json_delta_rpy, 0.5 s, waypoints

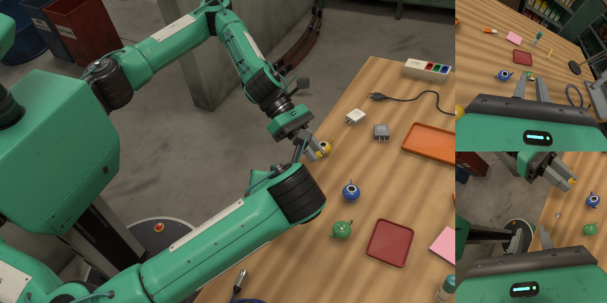R 596 157 227, -49 47 -73, 86 39 -33, 34. L 634 305 169, 78 -38 -50, -24 -92 32, 21. Camera 840 -212 829, -46 50 -73, 85 48 -20

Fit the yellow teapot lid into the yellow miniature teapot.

{"right": {"position": {"x": 15.1, "y": 13.7, "z": -0.1}, "rotation": {"roll": -0.2, "pitch": 12.5, "yaw": -18.8}}, "left": {"position": {"x": 0.6, "y": -1.0, "z": 4.2}, "rotation": {"roll": -1.5, "pitch": -1.9, "yaw": 0.6}, "grip": 0.14}}
